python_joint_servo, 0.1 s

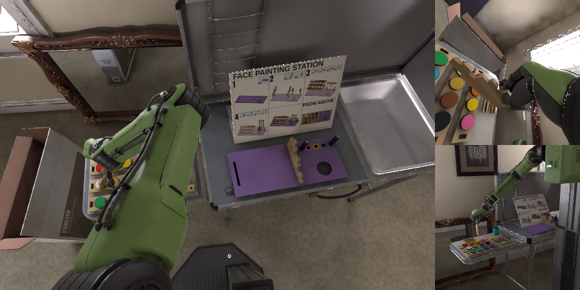R joints -38 65 96 -38 60, 322 -571 929, -7 -40 -91, 96 -28 5, 4, tips 15 38 124, 24 57 125, 6 57 124, -10 42 57. Torso joints 871. Base. Camera -47 -214 1691, -2 -41 -91, -99 10 -2
arm.servo_j([-0.663, 1.136, 1.676, -0.672, 1.045])
arm.gripper.move(0.004)
arm.move_thumb(0.015, 0.038, 0.124)
arm.move_index(0.024, 0.057, 0.125)
arm.move_middle(0.006, 0.057, 0.124)
arm.move_ring(-0.010, 0.042, 0.057)
torso.move(0.871)
base.move(0.000, 0.000, 0.000)

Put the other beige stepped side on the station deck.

arm.servo_j([-0.668, 1.141, 1.677, -0.670, 1.053])
arm.gripper.move(0.000)
arm.move_thumb(0.017, 0.059, 0.115)
arm.move_index(0.022, 0.047, 0.121)
arm.move_middle(0.006, 0.049, 0.121)
base.move(-0.055, -0.001, 0.031)
